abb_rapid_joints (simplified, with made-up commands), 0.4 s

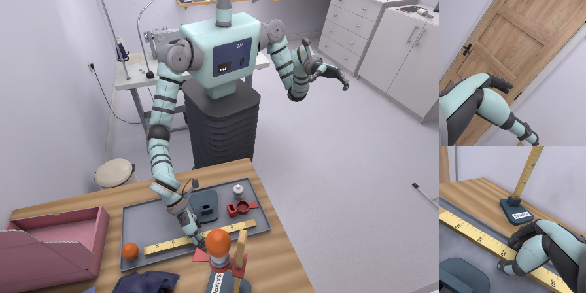R joints 23 33 13 78 63 -76 31, 552 -423 35, 9 34 -93, 96 -28 -1, 33, tips 13 16 104, 18 62 105, 3 62 105. L joints 35 16 -14 136 27 -87 136, 497 85 396, 61 -79 -5, -80 -61 -1, 81, tips 13 10 103, 18 -89 104, 3 -89 105. Torso joints 288. Base. Camera 870 -519 760, -61 35 -71, 51 86 -3
T_ROB_R: MoveAbsJ [22.6,32.6,13.3,77.8,63.5,-75.9,31.4], v10, fine, tool0;
T_ROB_R: g_MoveTo 33.0;
T_ROB_R: Set_thumb [12.6,16.5,104.3];
T_ROB_R: Set_index [17.7,61.9,105.1];
T_ROB_R: Set_middle [3.5,62.2,104.9];
T_ROB_L: MoveAbsJ [35.3,16.2,-13.8,135.8,26.6,-86.6,135.6], v10, fine, tool0;
T_ROB_L: g_MoveTo 80.6;
T_ROB_L: Set_thumb [12.7,10.2,103.3];
T_ROB_L: Set_index [17.8,-89.0,104.3];
T_ROB_L: Set_middle [3.4,-89.5,105.3];
Set_torso [288.3];
Set_base [0.0,0.0,0.0];

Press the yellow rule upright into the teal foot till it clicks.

T_ROB_R: MoveAbsJ [22.5,31.9,12.9,76.3,62.5,-73.8,29.8], v30, fine, tool0;
T_ROB_R: g_MoveTo 33.3;
T_ROB_R: Set_thumb [12.9,16.7,103.9];
T_ROB_R: Set_index [17.7,62.1,105.1];
T_ROB_R: Set_middle [3.5,62.4,104.9];
Set_base [0.0,-0.1,0.0];
